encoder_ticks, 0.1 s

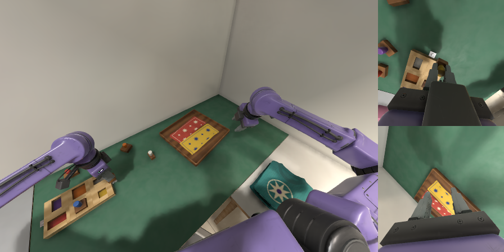R joints 129 92 62 125 -70 -98 -14, 465 -385 185, 41 -5 -91, -89 20 -41, 49. L joints 79 62 101 120 -56 -114 40, 437 222 103, 0 -1 -100, -81 -58 1, 19. Torso joints 680. Base. Camera 127 -25 617, 66 -22 -72, -32 -95 0
3518,3092,2754,3473,1249,937,1891,49,2948,2754,3200,3410,1415,748,2507,19,680,0,0,2048

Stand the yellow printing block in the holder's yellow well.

3517,3091,2753,3473,1247,939,1890,49,2898,2878,3206,3464,1369,799,2417,0,680,0,0,2048
